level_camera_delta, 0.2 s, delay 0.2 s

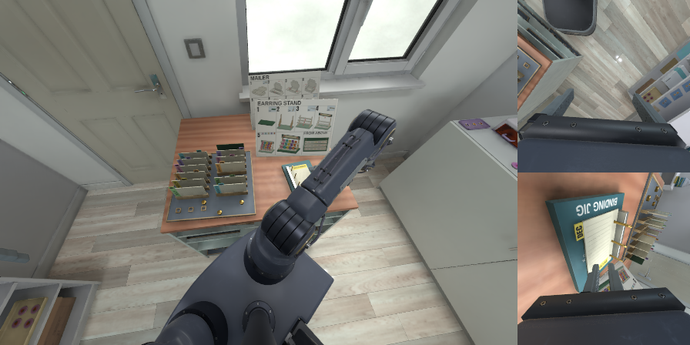R 264 697 490, -83 53 17, -55 -79 -27, 16. L -608 456 18, 0 100 0, -69 0 -72, 110. Base. Head -46 56. Camera 757, 0 83 56, 100 0 0

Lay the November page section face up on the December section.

R400481490516477489500 L500500500500500500500 B500500500
